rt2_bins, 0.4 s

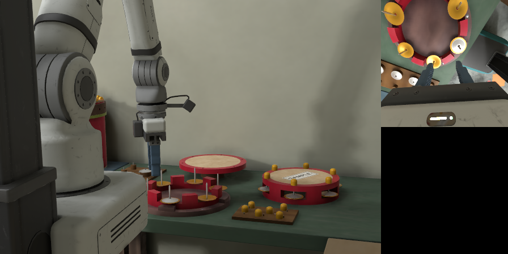R 441 -37 99, 1 0 -100, -91 -42 -1, 50. Base. Camera -736 -436 397, 95 25 -16, 25 -97 -2

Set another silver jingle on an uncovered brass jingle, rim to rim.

0 162 188 126 128 128 187 139 128 128 128
